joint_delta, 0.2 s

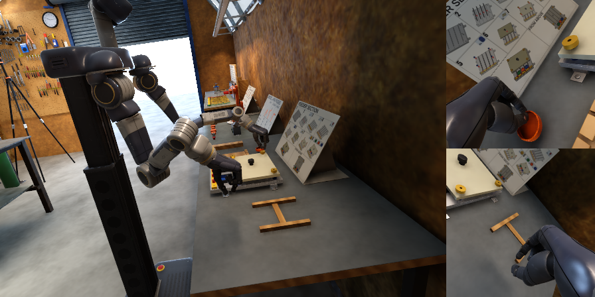R joints 11 15 35 109 25 -103 -56, 402 -350 142, -1 0 -100, 94 34 -1, 3, tips 15 34 125, 16 60 126, 7 43 74, -10 40 66, -21 39 60. L joints 27 34 -17 56 44 -57 -54, 625 266 38, 12 -7 -99, -86 49 -14, 0, tips 15 -40 124, 17 -53 126, 6 -43 68, -10 -40 60, -20 -39 55. Torso joints 716. Base. Camera 399 -1045 519, 0 94 -33, 99 -5 -14

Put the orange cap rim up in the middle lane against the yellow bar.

R500500500500500500500501t500500500i500500500m500500500r500500500l500500500 L495440487635445459588500t501493498i501508497m500500497r500499497l500500498 B500500500
